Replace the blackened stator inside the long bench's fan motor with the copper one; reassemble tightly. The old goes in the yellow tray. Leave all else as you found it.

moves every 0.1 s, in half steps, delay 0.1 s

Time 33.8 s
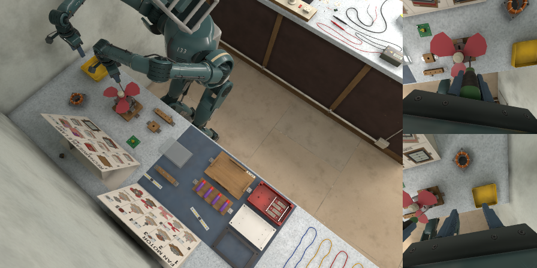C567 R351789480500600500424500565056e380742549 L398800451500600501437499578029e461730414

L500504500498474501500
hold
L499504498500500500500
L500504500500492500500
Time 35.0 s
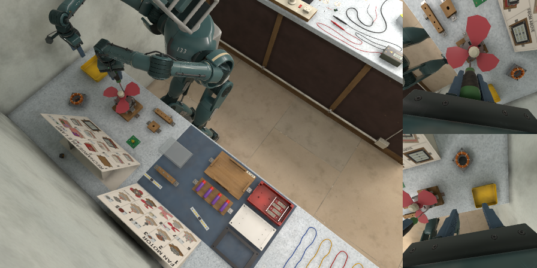C567 R351789480500600500424500565056e380742549 L398800451499600500401500489029e462729414

L500500500499516498500
L498496501499536498500
L498494501500572500500
L498496499500604500500e493522481
L498500499500620500500
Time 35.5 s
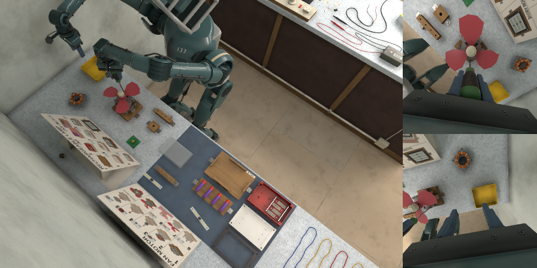C567 R351789480500600500424500565056e380742549 L398799451500600500404500526029e461733412

L496500501500622500500e490528484
L497500503500622500500
L499500502500622500500e491524488
L499500502499622498500
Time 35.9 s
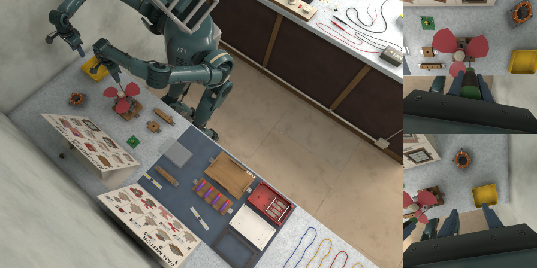C567 R351789480500600500424500565056e380742549 L398799451500600500460500592029e459739408

L499500502499622498500e492524492
L499500502502622499500
L501498502502622499500e494522491
L501500502500622500500
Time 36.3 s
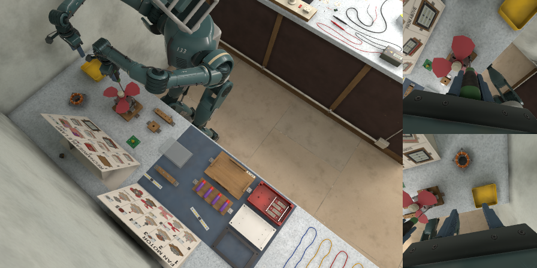C567 R351789480500600500424500565056e380742549 L397799451500600500547500588029e457744406

L501500504500622500500e495518495
L501500504500622500500
L502500501500622500500e497516495
L502500501500622500500
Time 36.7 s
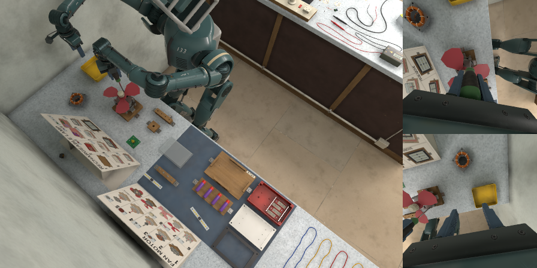C567 R351789480500600500424500565056e380742549 L397799452500600500598500518029e456748405

L502498501500622500500
L502500499500622500500e498514494
L502500499500622500500
L504500499500622500500
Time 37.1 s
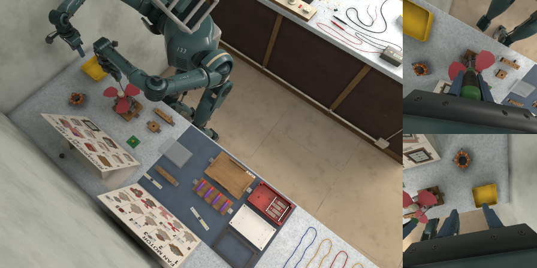C567 R351789480500600500424500565056e380742549 L398799452500600500576500435029e455752404

L504500499502620499500e498514494
L501504498502600499500
L499506498500574500500
L500506500500542500500
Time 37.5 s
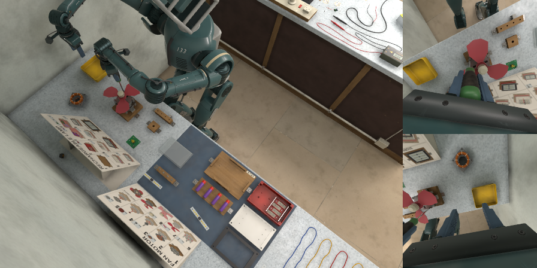C567 R351789480500600500424500565056e380742549 L399800452500600500507500400029e455755403

hold
hold
hold
L498504501500450500500
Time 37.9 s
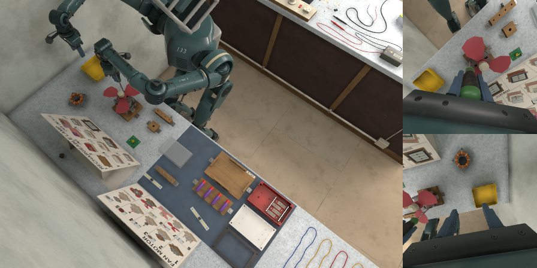C567 R351789480500600500424500565056e380742549 L399800452500600500495500400029e455755403

L499504502500400500500e504486501
L499504502500380500500
L499504502498378501500
L496504501500376500500e502484506
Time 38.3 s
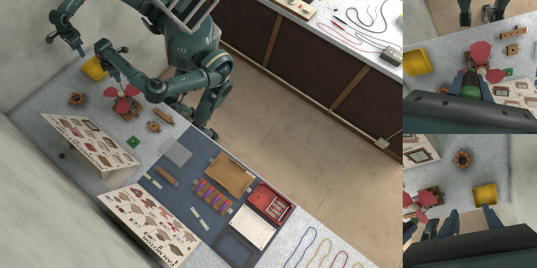C567 R351789480500600500424500565056e380742549 L398800452499600500558500419029e455753403

L496504499500376500500
L498504499500378500500e503482505
L498504499498378501500
L498504499498378501500e504480507
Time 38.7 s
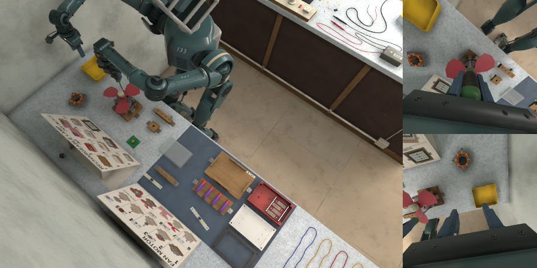C567 R351789480500600500424500565056e380742549 L398800452500600500600500493029e456749404

L498504499500378500500
L497504497500376500500e506478507
L499504496500376500500
L499504498500376500500
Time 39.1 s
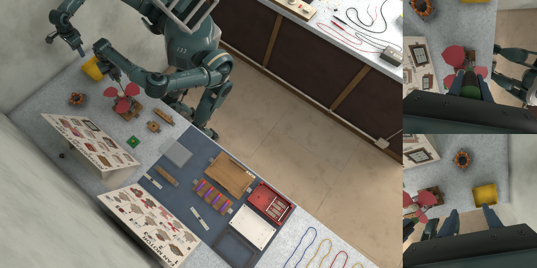C567 R351789480500600500424500565056e380742549 L397800452500600500568500573029e457745406

L499504498500378500500e506476509
L499504498500378500500
L501504498500378500500e507474511
L501504498498378501500
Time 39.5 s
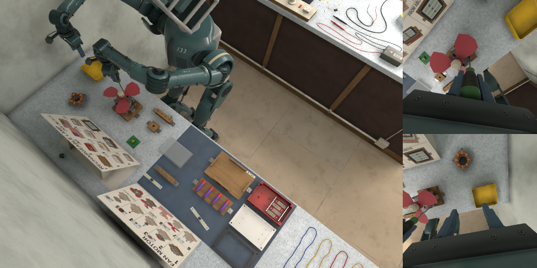C567 R351789480500600500424500565056e380742549 L397799451500600500486500599029e459740407

L502504499498376501500e508472514
L502504499500376500500
L504504499500378500500e511470518
L504504499500380500500
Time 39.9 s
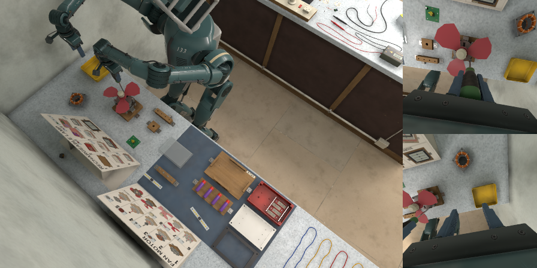C567 R351789480500600500424500565056e380742549 L398799451500600500414500551029e460734410

L502504501498386501500e508472525
L502504501498426499500
hold
hold
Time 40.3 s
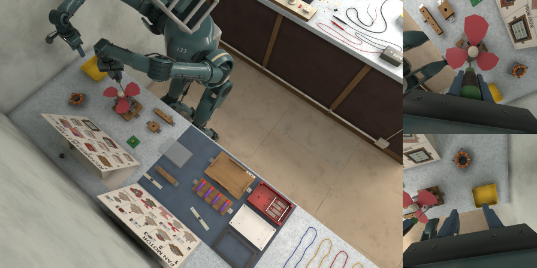C567 R351789480500600500424500565056e380742549 L398799451500600500401500489029e462730414

L500504500500500500500
hold
hold
L499500498500514500500
L499496498500536500500
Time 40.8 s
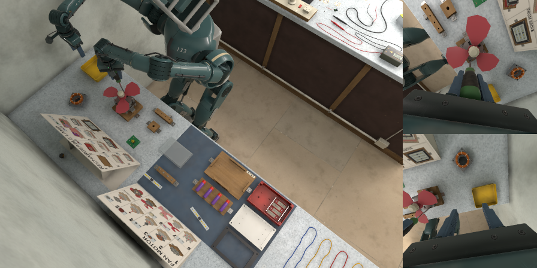C567 R351789480500600500424500565056e380742549 L398799451500600500400500493029e462730413

L498494499500572500500e495514489
L498496499500604500500
L498500501499618498500e490526484
L498500501499622498500
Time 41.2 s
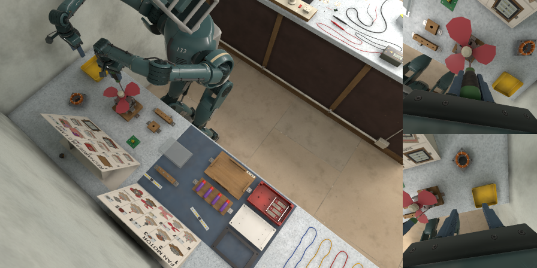C567 R351789480500600500424500565056e380742549 L398799451500600500418500557029e460735410

L497500503500622500500e491526488
L498500501502622499500
L499500502500622500500e491524490
L499500502500622500500
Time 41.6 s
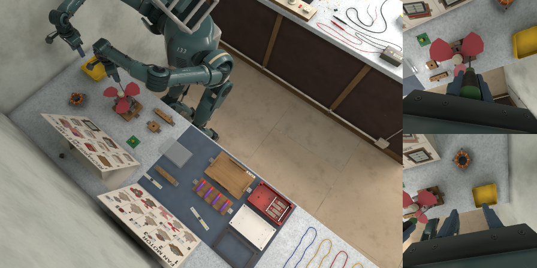C567 R351789480500600500424500565056e380742549 L397799451500600500493500600029e458741407

L499500504500622500500e492520494
L499500502500622500500
L501500502500622500500
L501500502499622498500e497520495
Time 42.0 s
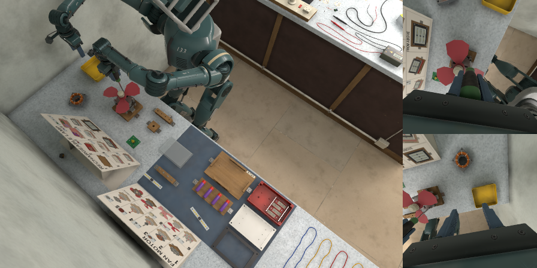C567 R351789480500600500424500565056e380742549 L397799452499600500574500568029e457746405

L502500501499622498500
L503498503500622500500e495516497
L502500501502622499500
L502500499500622500500e497512497
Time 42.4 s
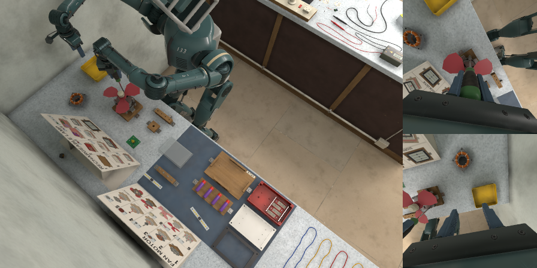C567 R351789480500600500424500565056e380742549 L398799452500600500599500485029e456750404

L502500499500622500500
L502498501500622500500
L504500499502622499500e497516495
L502502499500618500500
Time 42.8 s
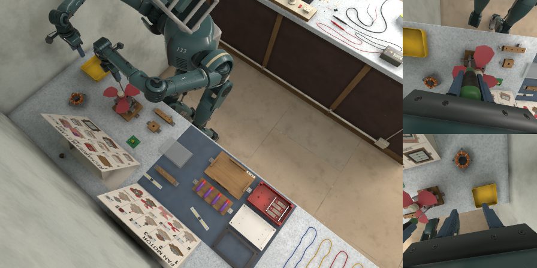C567 R351789480500600500424500565056e380742549 L398799452500600500550500413029e455753404

L501504498500600500500
L502508499500568500500
L500506500500492500500e502496499
L498504501500420500500e503484503
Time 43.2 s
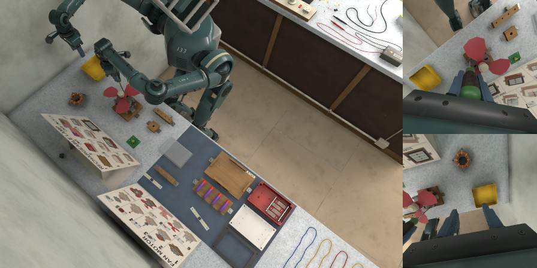C567 R351789480500600500424500565056e380742549 L399799452500600500510500401029e455755403

L496504501500386500500
L496504501500378500500
L496504501498376501500e502484506
L498504501498376501500
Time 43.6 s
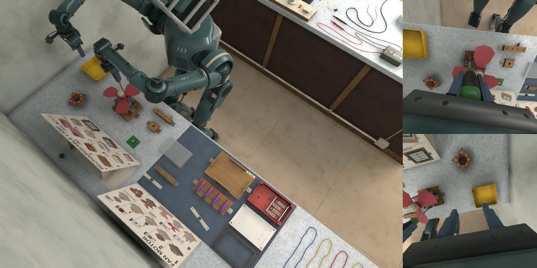C567 R351789480500600500424500565056e380742549 L398799452500600500582500442029e455752404

L498504501498378501500e503482505
L498504499500378500500
L498504499500378500500e502482508
L497504497500378500500
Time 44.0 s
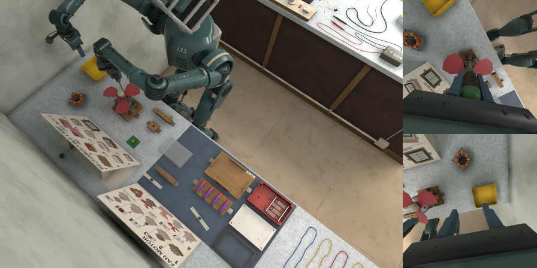C567 R351789480500600500424500565056e380742549 L398799452500600500596500526029e456748405

L497504497500378500500e504480507
L499504496500376500500
L499504498498376501500e506476509
L499504498498378501500
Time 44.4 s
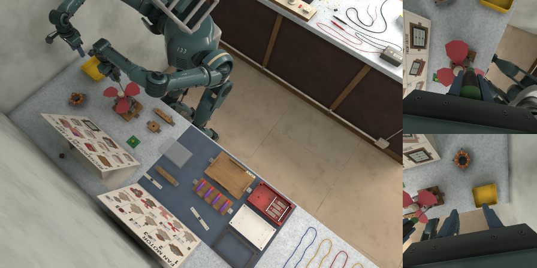C567 R351789480500600500424500565056e380742549 L397799451499600500540500592029e457744406

L501504498500378500500e505474511
L501504496500376500500
L501504498500376500500
L502504499498378499500e508474514
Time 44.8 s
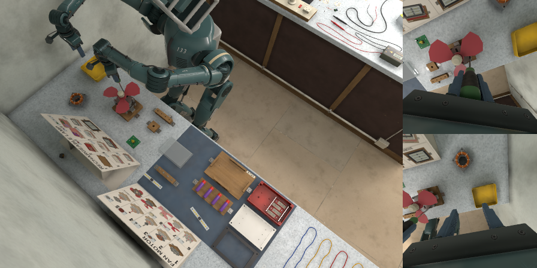C567 R351789480500600500424500565056e380742549 L398799451500600501454499589029e459739407

L502504499498378499500
L504504499498378501500e511470518
L504504499500378500500
L502504501500386500500e510470522
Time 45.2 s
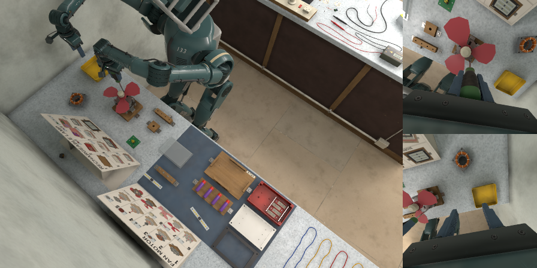C567 R351789480500600500424500565056e380742549 L398799451500600501402499521029e461733411

L501504502498428499500
L501504502498472501500
hold
hold
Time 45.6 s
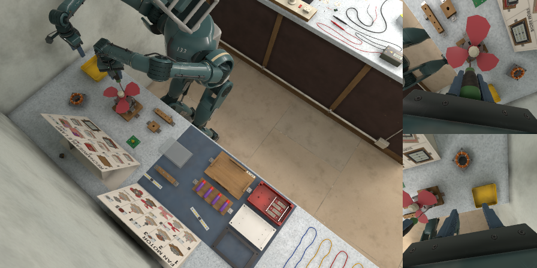C567 R351789480500600500424500565056e380742549 L398799451499600500401499489029e462730413

L499500498500516500500
L499496498499536498500
L498494499499572498500
L498496499500604500500e492524484
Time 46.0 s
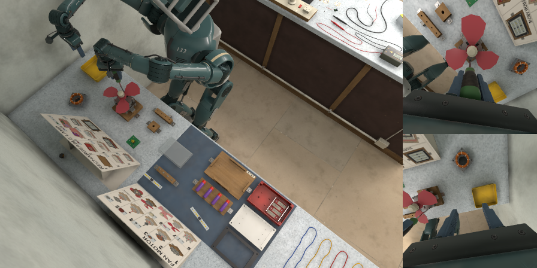C567 R351789480500600500424500565056e380742549 L398799451500600500401500517029e461733411

L498500501502618499500
L498500501500622500500e490526486
L496500501500622500500
L497500503500622500500e491524490
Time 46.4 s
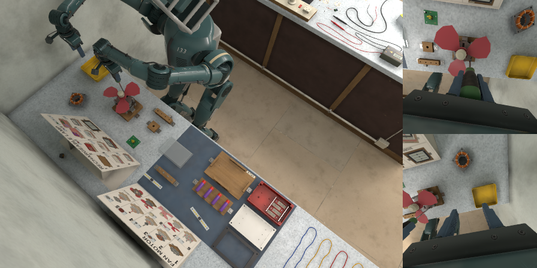C567 R351789480500600500424500565056e380742549 L398799451500600500450500587029e459739408

L499500502500622500500
L499500502500622500500e492522494
L501500502499622498500
L501500502499622498500e493520496
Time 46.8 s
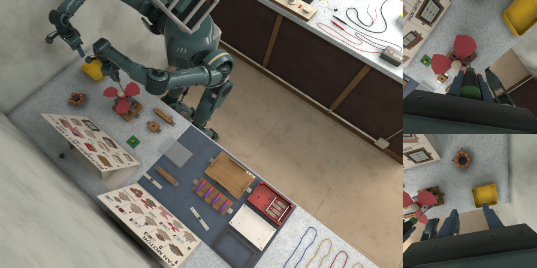C567 R351789480500600500424500565056e380742549 L397799451500600500537500593029e457744406

L501500504502622499500
L501500504502622499500e495518495
L501500502500622500500
L501500502500622500500
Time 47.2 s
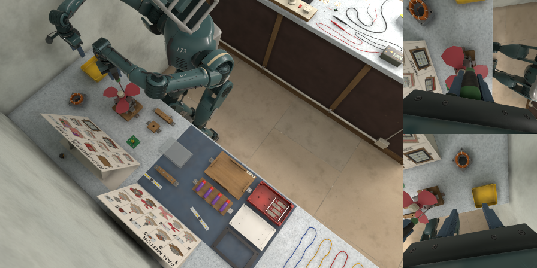C567 R351789480500600500424500565056e380742549 L397799452500600500596500529029e456748405

L502500501500622500500e497516495
L504500501500622500500
L502498501500622500500e499512496
L502500499500622500500
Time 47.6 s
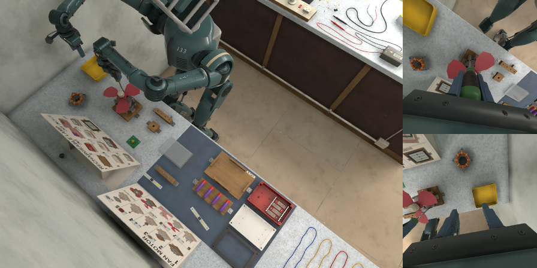C567 R351789480500600500424500565056e380742549 L398799452500600500583500444029e455752404

L502500499500622500500
L503500497502618499500e498512494
L501504498502600499500
L502508499500568500500
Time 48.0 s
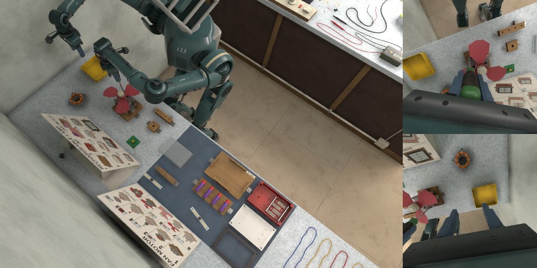C567 R351789480500600500424500565056e380742549 L398799452500600500514500401029e455755403

L501506502500492500500
L499504502500420500500e501490504
L498504501500386500500
L496504501500378500500
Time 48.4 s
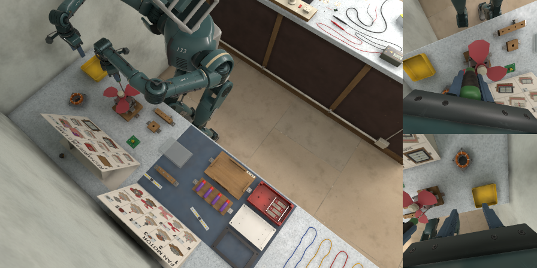C567 R351789480500600500424500565056e380742549 L398799452500600500549500413029e455754403

L496504501500376500500e502482506
L496504501498376501500
L498504501498378501500
L498504499500378500500e502484506
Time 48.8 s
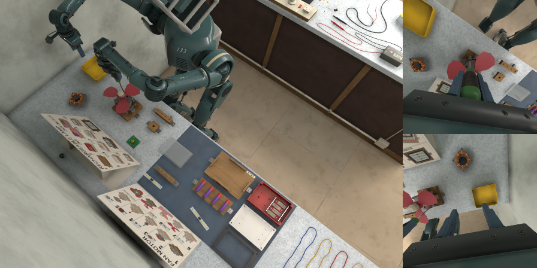C567 R351789480500600500424500565056e380742549 L398799452500600500598500482029e455751404

L497504497500376500500
L497504497500376500500
L498504499498378501500e504480507
L499504496500378500500
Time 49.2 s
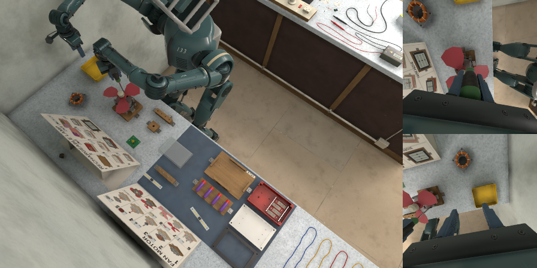C567 R351789480500600500424500565056e380742549 L397799452500600500576500565029e456747405

L499504496500376500500e506476507
L499504496500376500500
L501504498498378499500
L501504498498378501500e507476511
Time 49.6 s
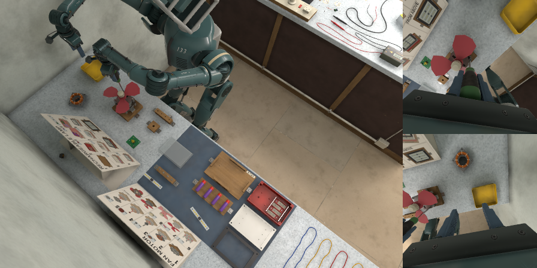C567 R351789480500600500424500565056e380742549 L397799451500600500497500600029e458743406

L501504498500378500500
L501504498500376500500e509472512
L502504499500376500500
L504504499498378501500e509470518
